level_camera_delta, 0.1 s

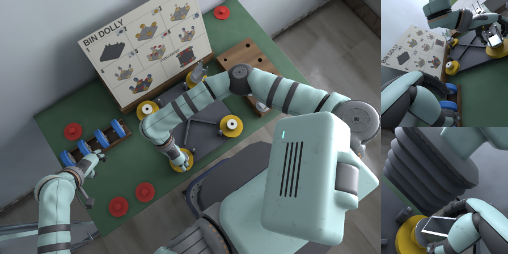R -36 995 156, 1 100 2, 57 1 -82, 46, tips 12 9 105, 20 68 106, 6 68 106. L -284 900 118, 1 100 0, -35 0 -94, 36, tips 13 -15 104, 20 -64 105, 6 -64 105. Base. Camera 1089, 0 96 26, 100 0 0

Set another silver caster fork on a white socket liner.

R500500500500500500502t500499500i500502500m500502500 L500500500500500500501t500500500i500500500m500500500 B500500500
